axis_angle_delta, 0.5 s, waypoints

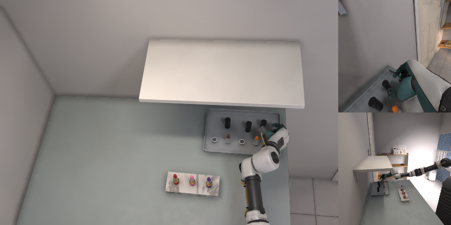R 524 -776 74, 78 -9 -61, -12 -99 0, 20, tips 15 22 124, 15 71 125, 6 43 74, -10 40 65, -22 39 59. Base. Camera -42 -217 1438, 51 -15 -85, -43 -90 -10

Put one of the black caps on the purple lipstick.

position: 3.3 -0.5 -2.6; gripper: 1.5; thumb: 0.0 0.2 -0.1; index: 0.0 -0.3 -0.1; middle: 0.1 0.0 0.0; ring: 0.0 0.0 0.0; little: 0.1 0.0 0.0
base: 0.0 0.0 0.0
